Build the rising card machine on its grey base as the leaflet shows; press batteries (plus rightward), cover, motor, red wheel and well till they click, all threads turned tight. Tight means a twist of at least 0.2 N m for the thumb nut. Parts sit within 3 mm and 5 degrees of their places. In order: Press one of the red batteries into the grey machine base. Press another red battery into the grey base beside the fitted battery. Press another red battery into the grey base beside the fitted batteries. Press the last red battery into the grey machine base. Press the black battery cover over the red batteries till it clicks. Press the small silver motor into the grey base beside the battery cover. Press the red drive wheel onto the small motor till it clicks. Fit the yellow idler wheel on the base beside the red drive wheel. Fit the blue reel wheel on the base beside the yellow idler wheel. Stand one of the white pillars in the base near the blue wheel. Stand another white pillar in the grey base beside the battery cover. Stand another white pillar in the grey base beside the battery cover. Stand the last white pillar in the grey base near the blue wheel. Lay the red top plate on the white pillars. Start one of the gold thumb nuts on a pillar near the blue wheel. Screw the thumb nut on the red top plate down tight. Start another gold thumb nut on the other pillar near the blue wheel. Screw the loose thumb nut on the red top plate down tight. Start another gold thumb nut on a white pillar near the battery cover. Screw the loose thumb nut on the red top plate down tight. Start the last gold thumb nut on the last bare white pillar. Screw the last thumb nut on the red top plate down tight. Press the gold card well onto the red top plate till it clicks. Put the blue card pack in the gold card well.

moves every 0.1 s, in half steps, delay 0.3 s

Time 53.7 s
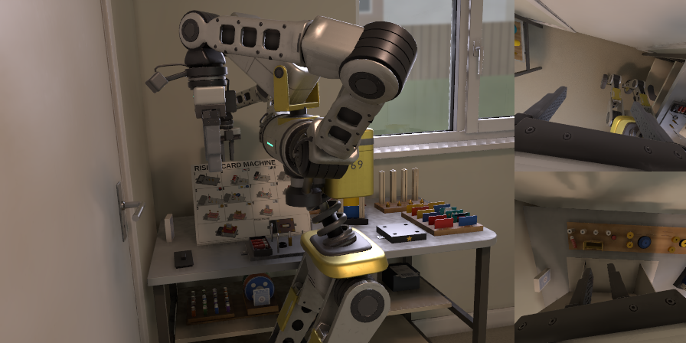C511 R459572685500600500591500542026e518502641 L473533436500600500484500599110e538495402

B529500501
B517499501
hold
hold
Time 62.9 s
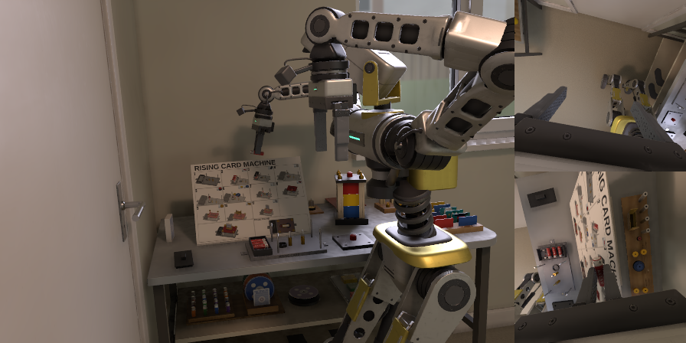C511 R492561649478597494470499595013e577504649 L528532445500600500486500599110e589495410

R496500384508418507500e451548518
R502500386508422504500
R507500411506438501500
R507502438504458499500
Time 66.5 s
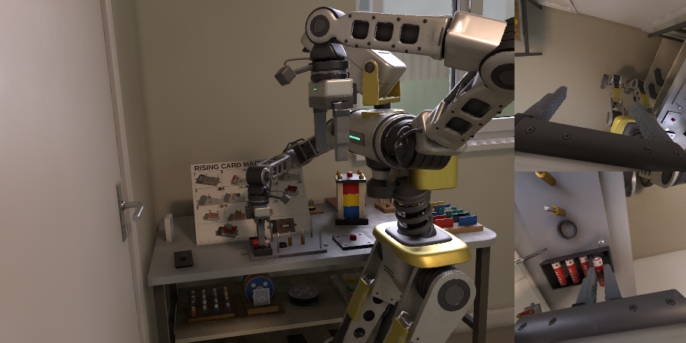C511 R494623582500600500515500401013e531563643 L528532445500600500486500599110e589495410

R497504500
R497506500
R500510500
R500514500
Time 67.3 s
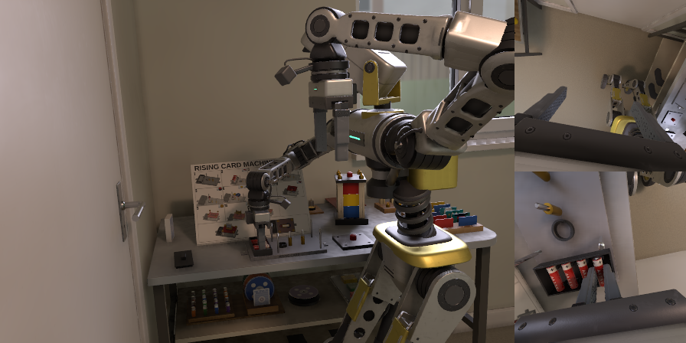C511 R494628582501600500515500401013e532564642 L528532445500600500486500599110e589495410

hold
hold
R500506500
R500498500
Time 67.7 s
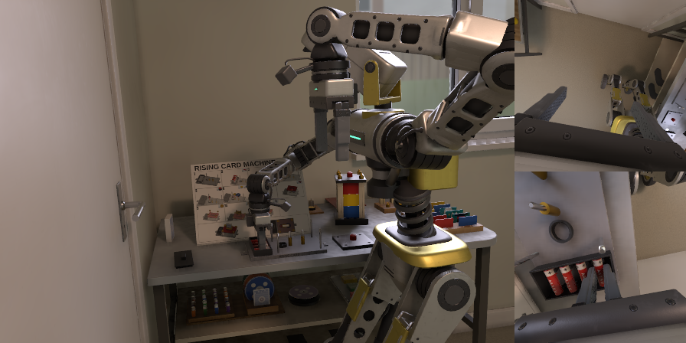C511 R494629582500600500515500401013e532565642 L529533445500600500486500599110e589495410

R500496500
hold
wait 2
R500496500500500500510
R500496500500500500504
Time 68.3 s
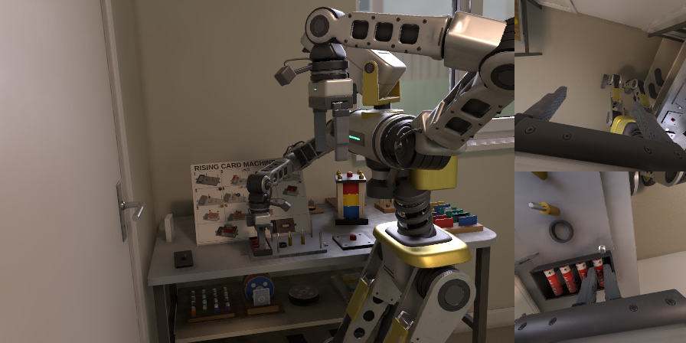C511 R494629582500600500515500401013e532565642 L528532445500600500486500599110e589495410

R500486500500502500500
R500466500500504500500
R477460500500520500500
R437468501500546500500
R405482498500566500511
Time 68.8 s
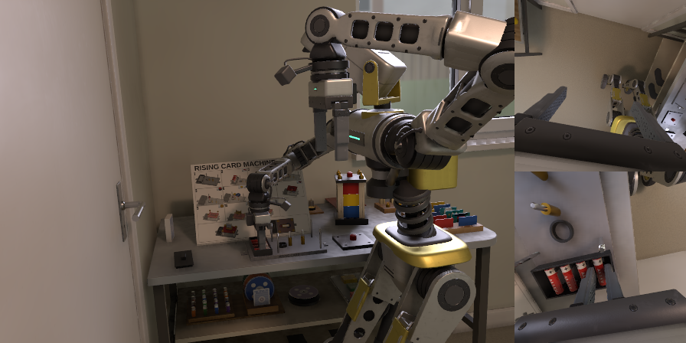C511 R494628582500600500515500401017e532564642 L528532445500600500486500599110e589495410

R388492499500574500500
R383498500500576500500
R382498501500576500500
R382500501500576500500
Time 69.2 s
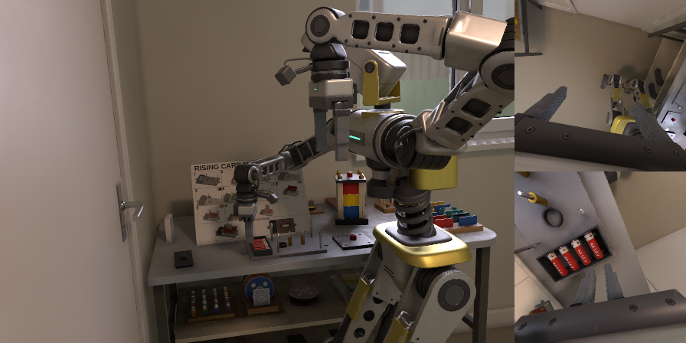C511 R482621582500600500484500401022e526565638 L528532445500600500486500599110e589495410

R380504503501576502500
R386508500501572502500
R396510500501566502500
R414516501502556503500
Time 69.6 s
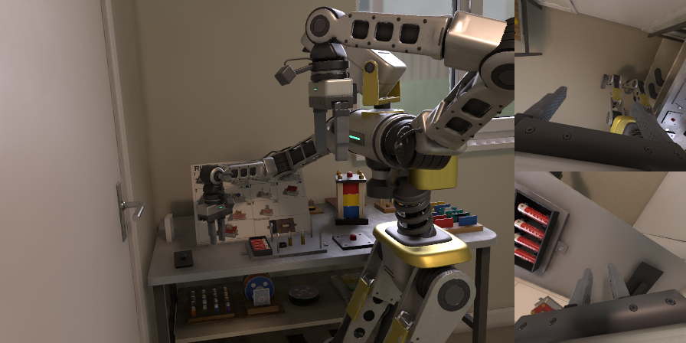C511 R456620582501600499432500427028e513569625 L528532445500600500486500599110e589495410

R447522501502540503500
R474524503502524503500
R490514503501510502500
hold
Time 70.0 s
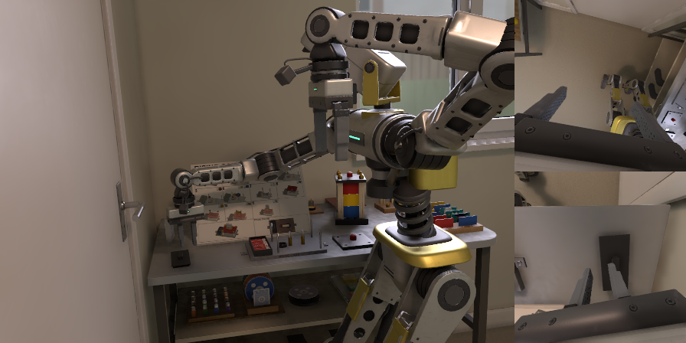C511 R434623582502600499405501468028e501565606 L528532445500600500486500599110e589495410

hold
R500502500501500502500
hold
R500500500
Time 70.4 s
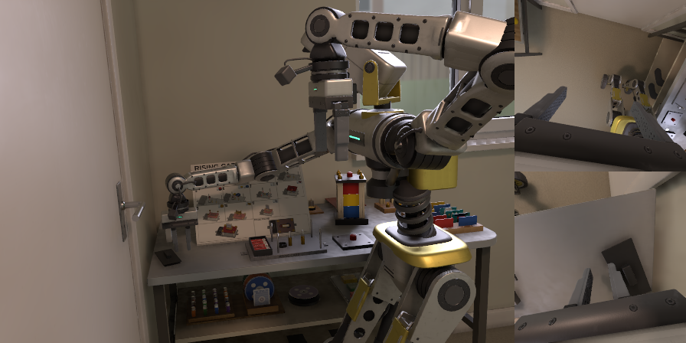C511 R430626582501600500402501479028e499564601 L528532445500600500486500599110e589495410

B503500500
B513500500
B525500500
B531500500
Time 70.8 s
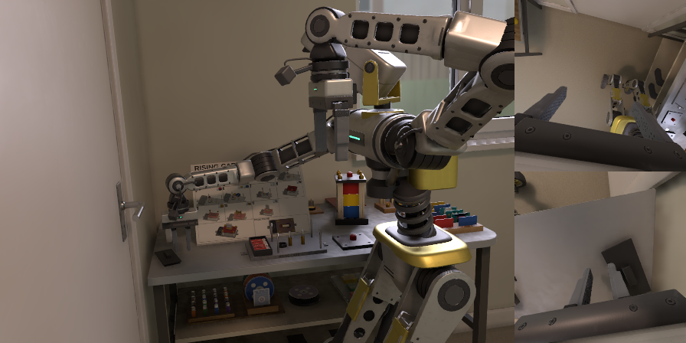C511 R430626582500600500402500479028e499565602 L528532445500600500486500599110e589495410

B525500500
hold
hold
hold
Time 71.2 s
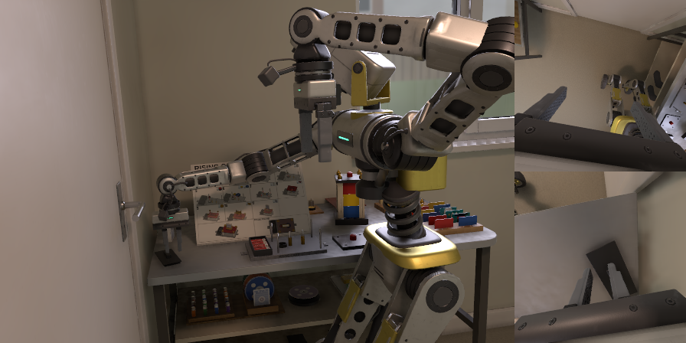C511 R421626581500600500402500479028e490565601 L519533444500600500486500599110e580495409

hold
hold
hold
R495488514500486500500
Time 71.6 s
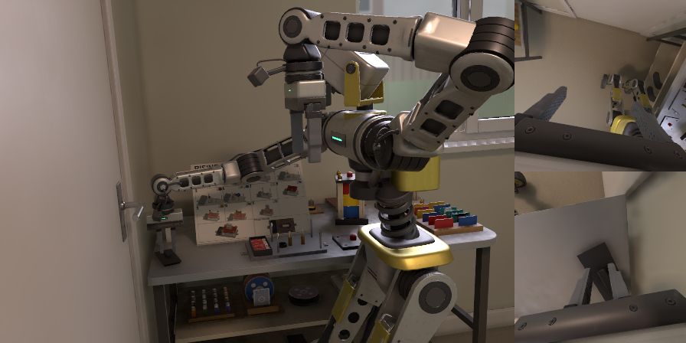C511 R419625580500600500402500479028e488565600 L517532444500600500486500599110e577495408

R489480529500472500500
R489494531500468500500
R491514527500472500500
R494514515498484501500
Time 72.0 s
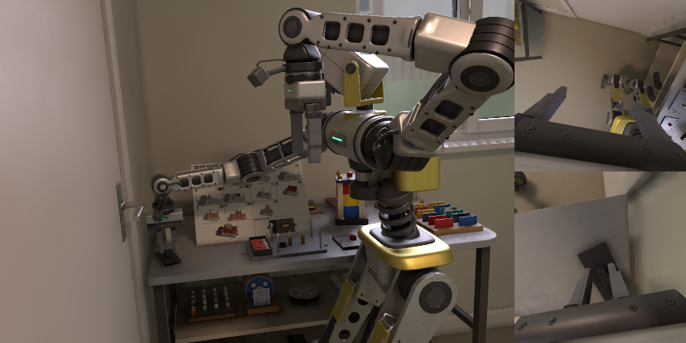C511 R418625581500600500403500475028e487564600 L517532444500600500486500599110e577495408

R499504506
hold
hold
R497514500
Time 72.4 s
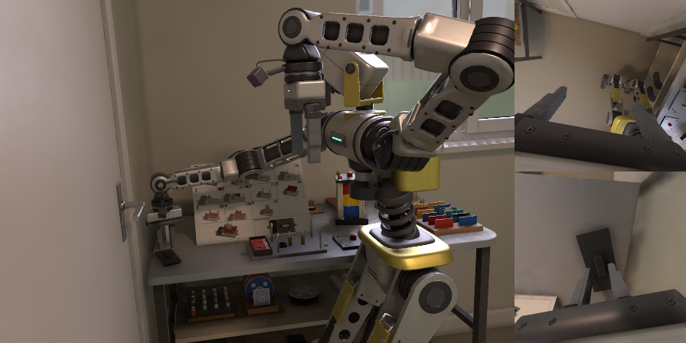C511 R416625587500600500410500457028e487562601 L517533444500600500486500599110e577495408

R497526500
R500528500
R502524499
R500514500
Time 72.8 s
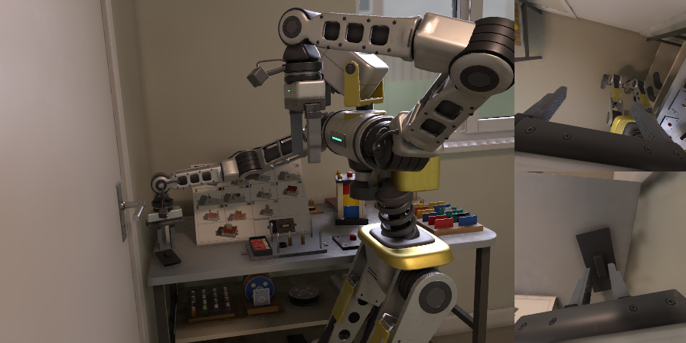C511 R416627587500600500410500457028e487562600 L517532444500600500486500599110e577495408

hold
R500500500
R500500500500500500472
R500500500
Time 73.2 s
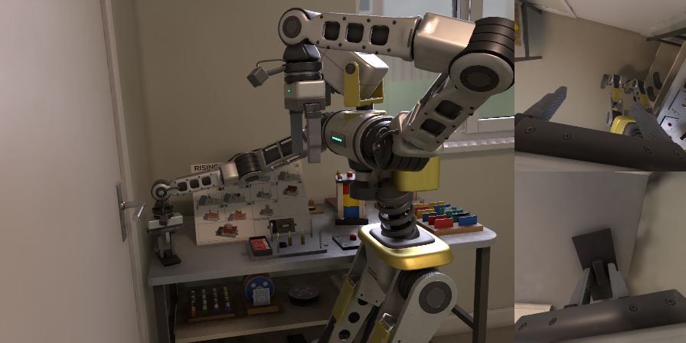C511 R416632587500600500410500457028e487564598 L517532444500600500486500599110e577495408

hold
hold
hold
hold
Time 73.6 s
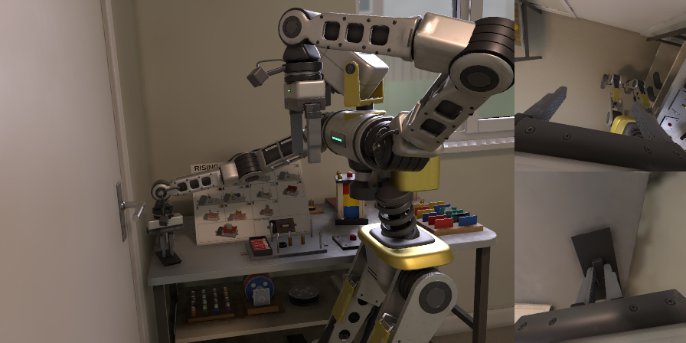C511 R416632587500600500410500457015e487563598 L517532444500600500486500599110e577495408

R500478500
R502452499
R511422494
R522402486
R540398476
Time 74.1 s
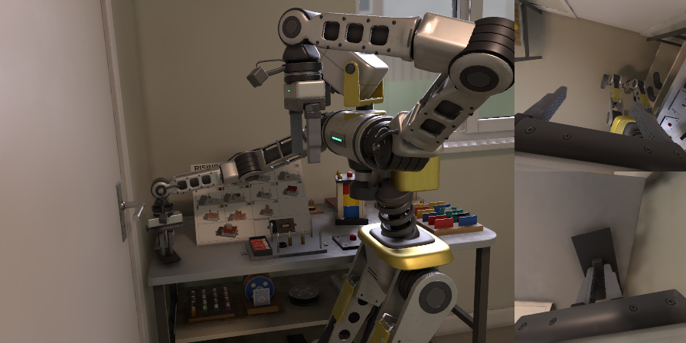C511 R416628587500600500410500457015e487563599 L517533444500600500486500599110e577495408

R561408465e519498546
R582428456500504497500
R595450453502510496500e523498543
R608472459503512495500e525476554
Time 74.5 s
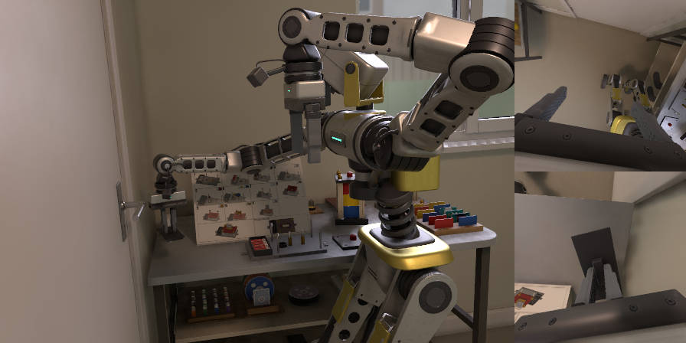C511 R423608583499600500410499457015e489560609 L517533444500600500486500599110e577495408

R618488469502514493500e529476556
R623498488501514492500e537478560
R623502508502514493500e545478564
R619502529501514494500
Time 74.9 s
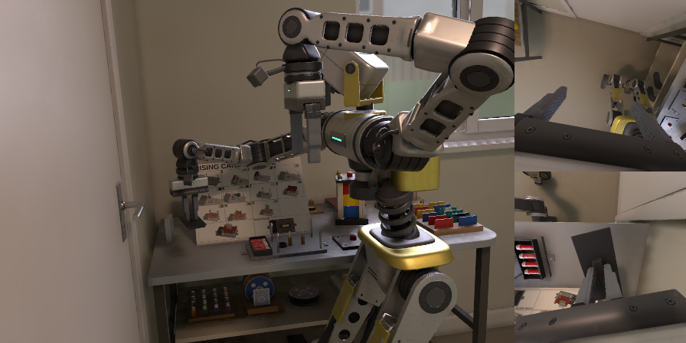C511 R444598574500600502407501463015e494558620 L517533444500600500486500599110e577495408

R614502545501514494500
R608502560503514495500
R600508566503514495500
R580528560503512495500
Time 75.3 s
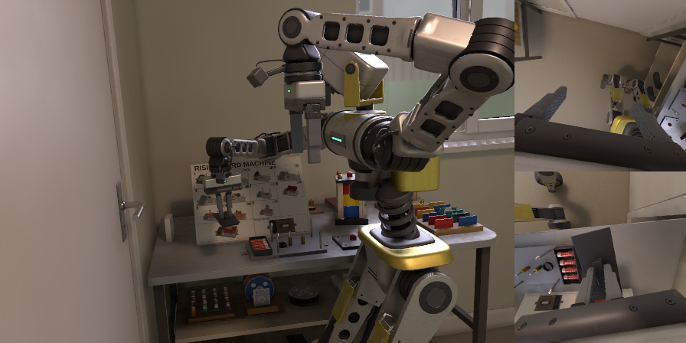C511 R470598577503600503404504473015e504554634 L517533444500600500486500599110e577495408

R559552546502512496500
R531580527502508496500
R509594508502504499500
R500578500
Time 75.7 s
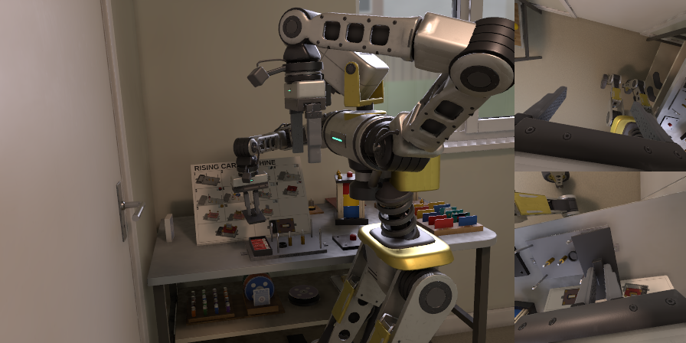C511 R490602590506600505402507482015e523547648 L517532444500600500486500599110e577495408

R500552500
R500524500
R500506500
hold
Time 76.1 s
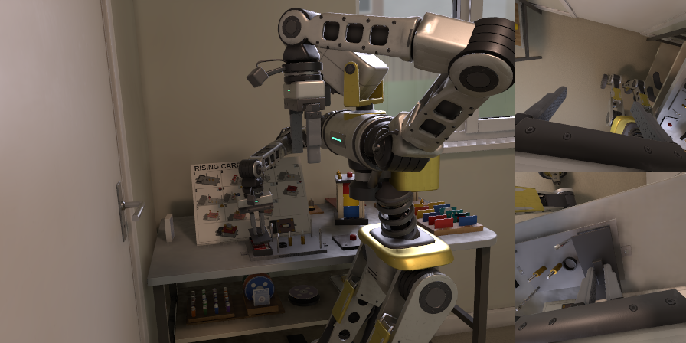C511 R492619592508600506401509485015e526550649 L517532444500600500486500599110e577495408

hold
R500504500
R500510500
R500508497
R502502496
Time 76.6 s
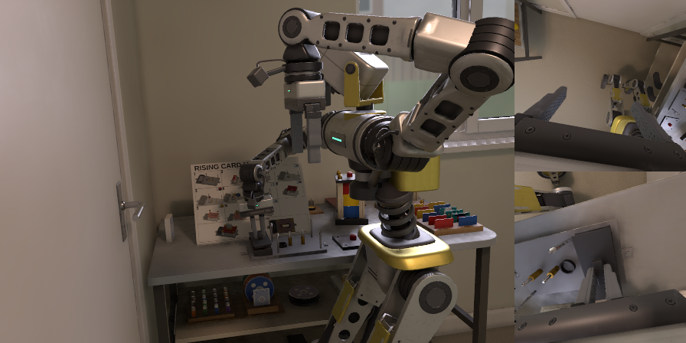C511 R492622592508600506401508485015e526551648 L517532444500600500486500599110e577495408

R500502497494500499500
R499504498492500499500
R497504500494502499500
R494502499
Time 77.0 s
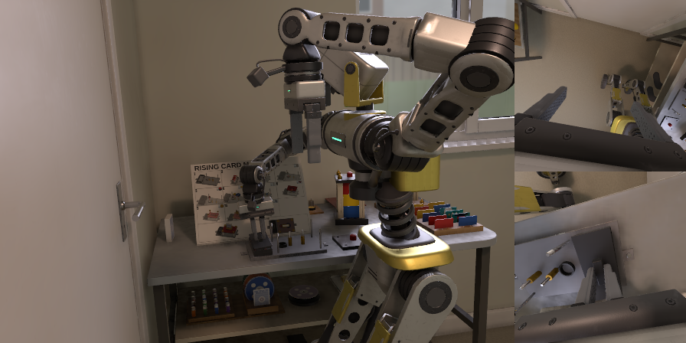C511 R493623592508600505401508485015e526552648 L517532444500600500486500599110e577495408

R497504500499500508500
R498506501496500518500
R501508502
R500508500499500506500
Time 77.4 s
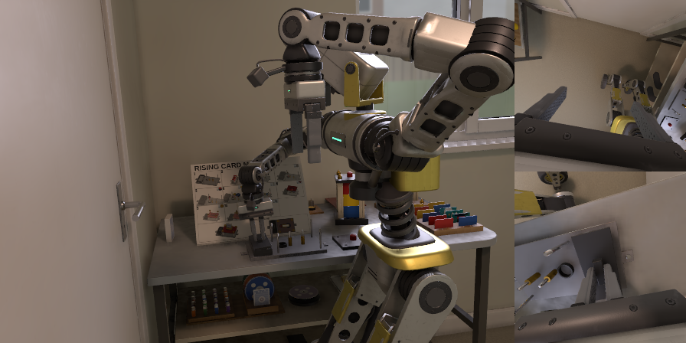C511 R492624592508600501401508485015e527551649 L517532444500600500486500599110e577495408

R500516500
R501522502
R500522500
R500522500
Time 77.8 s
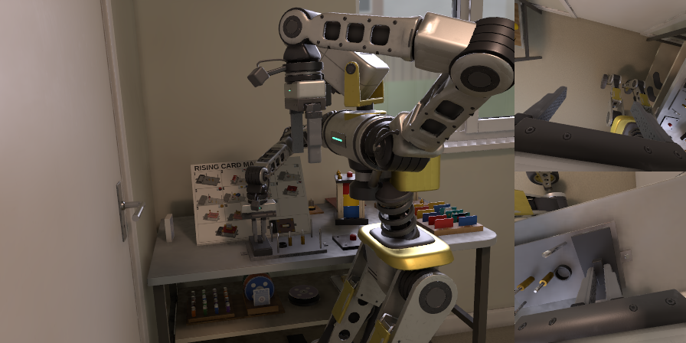C511 R492625592499600500401499485015e530549650 L517532444500600500486500599110e577495408

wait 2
R500508500
R500496500
R500494500
hold
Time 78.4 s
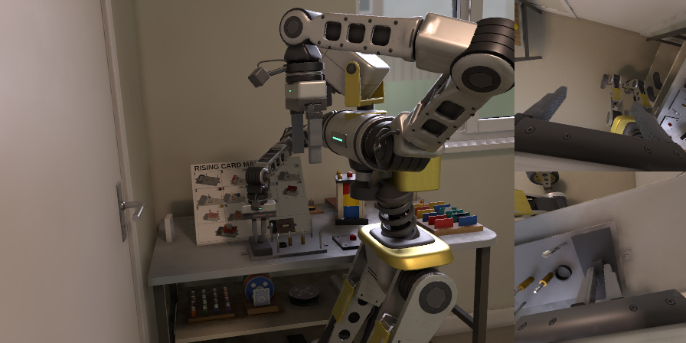C511 R492625592500600500401500485015e530549650 L517533444500600500486500599110e577495408

hold
hold
R500494500500500500510
R500494500500500500508
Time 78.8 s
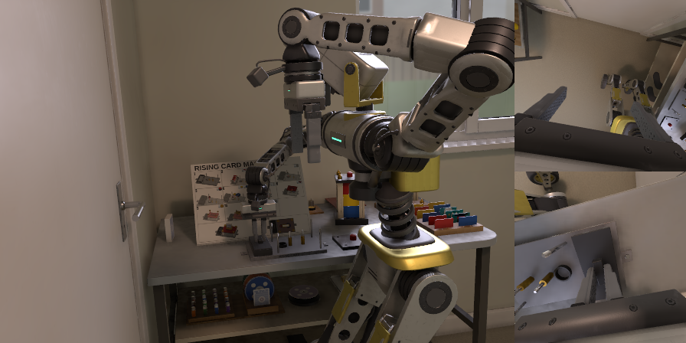C511 R492625592500600500401500485015e530549650 L517532444500600500486500599110e577495409

hold
hold
R501488502
R501464502
R498432501500504500500
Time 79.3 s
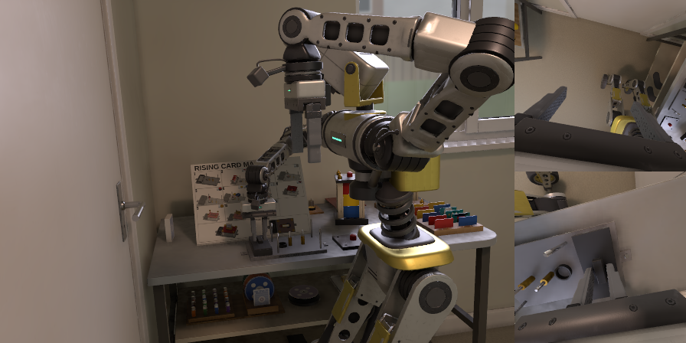C511 R492624592499600500401499485023e530549650 L517532444500600500486500599110e577495409

R498400504499514498500
R499382508499520498500
R500376516502522499500
R499374524502522499513
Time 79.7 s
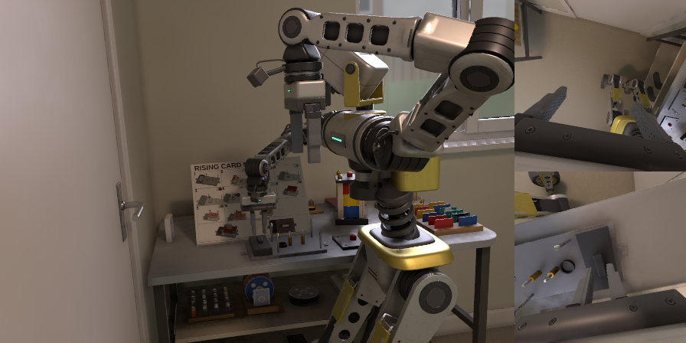C511 R492616592499600500401499487023e531545651 L517532444500600500486500599110e577495408

R497376535500522500500
R495382549499522498500
R495392568499522498500
R493414589502522499500
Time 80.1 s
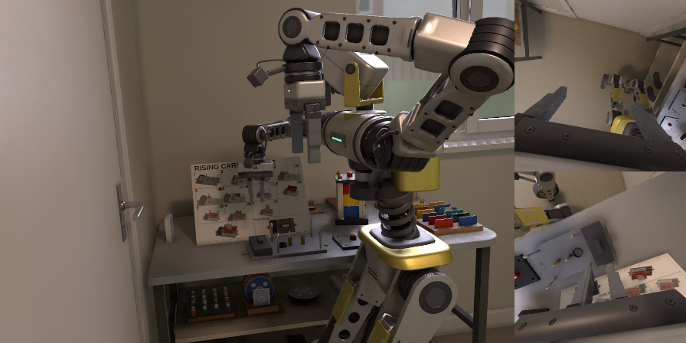C511 R492589595500600500400500502034e535537653 L517533444500600500486500599110e577495408

R492442610502522499500
R494468622499520498500
R502488628500520500500e567474498
R508498631503522500500
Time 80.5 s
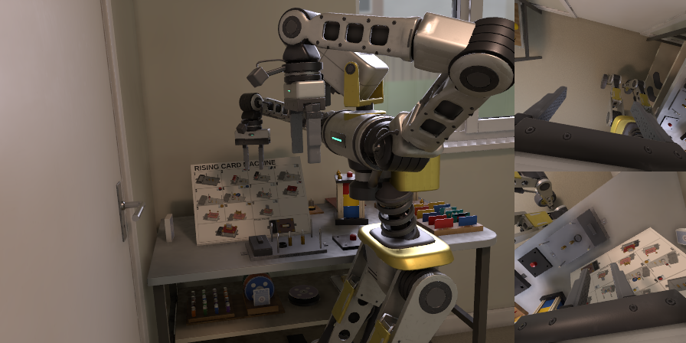C511 R491565610500600500402500519036e544531655 L517533444500600500486500599110e577495408

R514502631503522500500
R523504630502522499500
R533502629500522500500
R545502625500522500500
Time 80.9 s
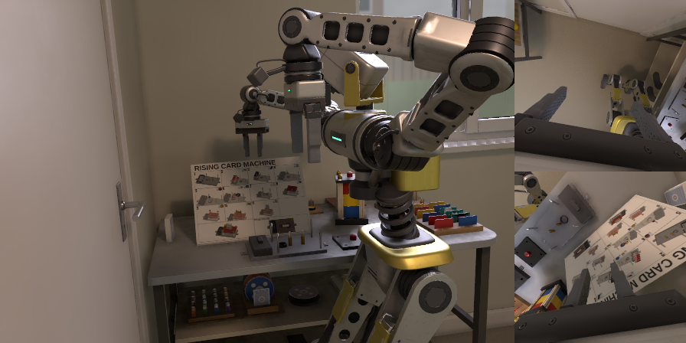C511 R491561637500600499406500534036e559525654 L517532444500600500486500599110e577495408

R554502620503522500500e528494493
R561502617503522500500
R569502614502522499500
R574504610502520499500
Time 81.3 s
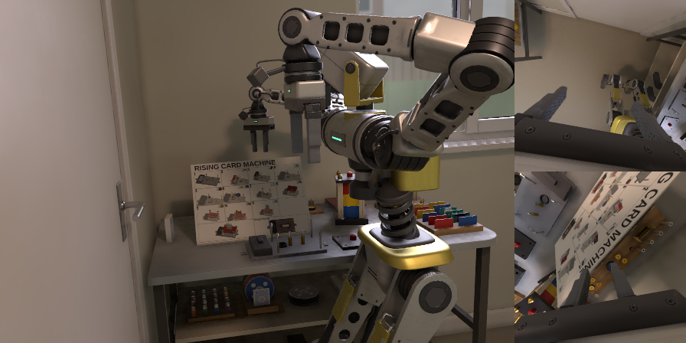C511 R498561665500600499413501549036e567521653 L517532444500600500486500599110e577495408

R578508606502520499500
R578518599502516499500
R576534590
R560542570503502498500
